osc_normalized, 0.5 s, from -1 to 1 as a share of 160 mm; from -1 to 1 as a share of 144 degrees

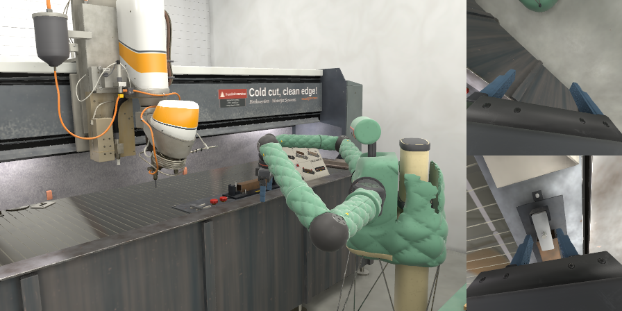R 669 -522 98, 0 0 -100, -87 49 0, 48. L 479 371 194, 10 -18 -98, 0 98 -18, 110. Base. Camera 90 1971 613, 31 -94 -15, -95 -31 -3

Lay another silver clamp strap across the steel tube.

[0.272, 0.554, 0.115, 0.000, 0.001, 0.050, 0.13, 0.002, 0.005, -0.003, 0.000, 0.000, 0.000, -1.00, 0.000, 0.000, 0.000]
